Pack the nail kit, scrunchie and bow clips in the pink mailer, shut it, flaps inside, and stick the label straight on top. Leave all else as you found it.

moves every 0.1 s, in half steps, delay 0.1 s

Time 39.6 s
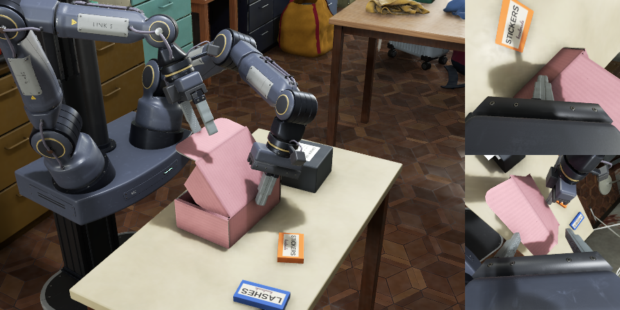C531 R485659535536590474537461416094e387594552 L514695521467593486407465486000e502634601

R502558499507500512500
R506556498511500517500
R507554495512500519500
R508548494511500517500
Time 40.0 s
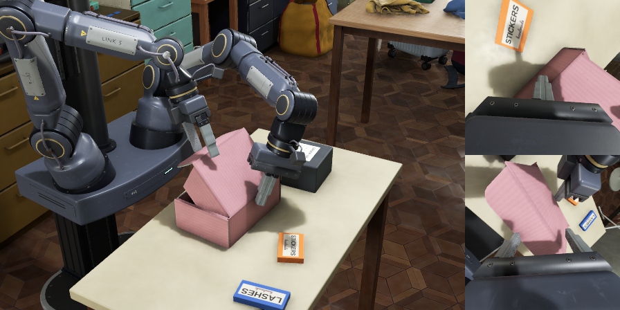C531 R486671534529593479540468414094e393594551 L514695521466593486408465486000e502634601

R511540491509500511500
R513532490504502505500
R508532494498502501500
R504532498496500495500
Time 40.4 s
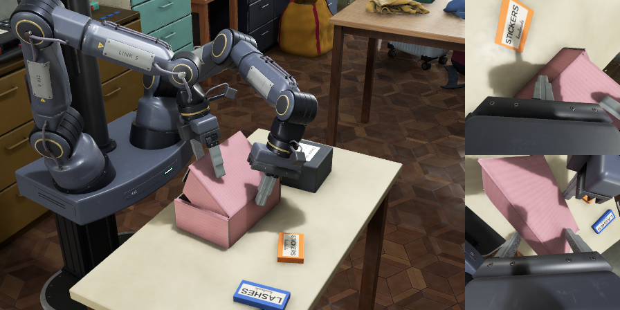C531 R488680532520597486542478412094e403596548 L514695521466593486408465486000e502634601

R498534501495500493500
R496532502496500495511
R492524506504500505500
R487516510513502516500
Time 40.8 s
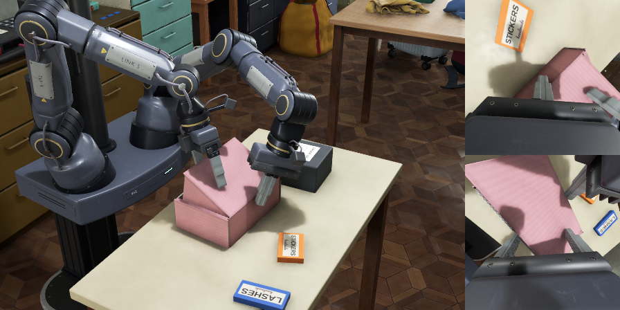C531 R488686532523596483542474413095e404596548 L514695521467593486407465486000e502634601

R484516513519502525500
R484520513521500526500
R487526512518500523500
R490528508513500516500
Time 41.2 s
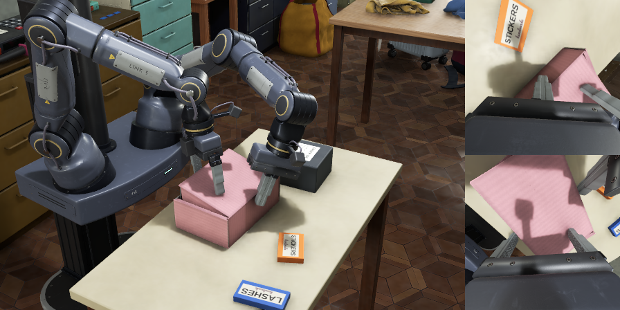C531 R486690534509599493544490411106e410598546 L514696522466593486408465486000e502634601

R494518507 L499498503
hold
hold
R490480508 L504474498
